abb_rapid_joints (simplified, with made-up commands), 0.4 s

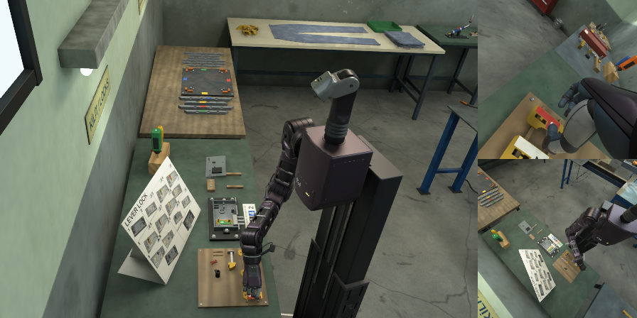R joints -5 16 -43 103 30 -57 -37, 266 45 31, 0 0 -100, 26 97 0, 18, tips 13 18 91, 14 60 91, 5 36 62, -8 34 55, -18 33 50. Torso joints 927. Base. Camera 721 871 1270, -32 -75 -58, -94 34 7
MoveAbsJ [-4.8,16.4,-43.0,103.0,29.9,-57.4,-37.1], v10, fine, tool0;
g_MoveTo 17.6;
Set_thumb [13.4,18.2,90.7];
Set_index [13.9,60.4,91.1];
Set_middle [5.1,36.3,61.9];
Set_ring [-8.0,34.3,55.2];
Set_little [-18.1,32.6,49.8];
Set_torso [927.3];
Set_base [0.0,0.0,0.0];

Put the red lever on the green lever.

MoveAbsJ [-4.7,16.3,-43.1,101.1,30.4,-55.6,-38.0], v20, fine, tool0;
g_MoveTo 17.9;
Set_thumb [13.8,17.5,90.8];
Set_index [13.7,60.4,91.1];
Set_middle [5.1,36.3,62.0];
Set_ring [-8.0,34.1,55.4];
Set_little [-17.9,32.5,49.4];
